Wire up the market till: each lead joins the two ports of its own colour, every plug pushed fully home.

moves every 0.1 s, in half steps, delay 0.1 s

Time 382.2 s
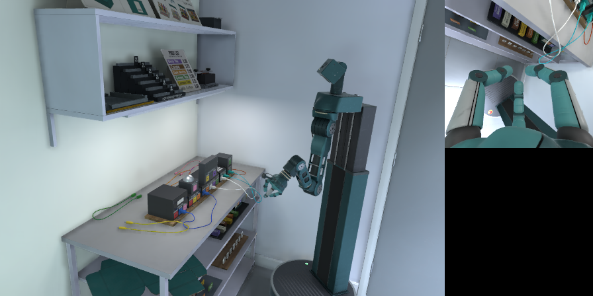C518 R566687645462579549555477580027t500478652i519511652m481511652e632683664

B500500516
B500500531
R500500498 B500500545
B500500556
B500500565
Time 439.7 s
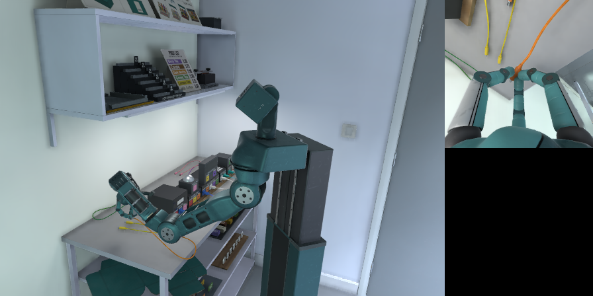C518 R401684559490598518474515405005t500483653i507504649m493504649e456660515

R468596505480496486500
R482580502486496494500
R494560500
R500538500
R500520500t500521489
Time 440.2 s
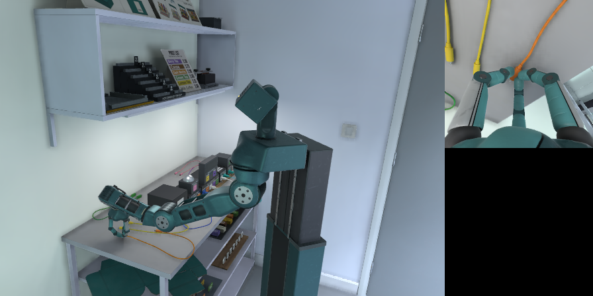C518 R395704560499600506477505403005t500483653i507504649m493504649e454655518

R500508500t500514492i494496494m507496494
R500504500t500501497i506504501m494503500
Rt500492499i515509503m485509503
Rt500491500i516510504m483510504
Rt500491501i515508504m486508504
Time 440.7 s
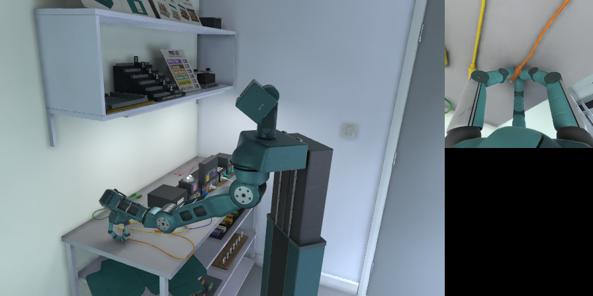C518 R395707560498600506477505403014t500481651i512507649m488507649e454656518

Ri511506503
Rt500499501i509505503m495503502
Rt500501500i508505503m496502501
hold
Rt500501500i507504503
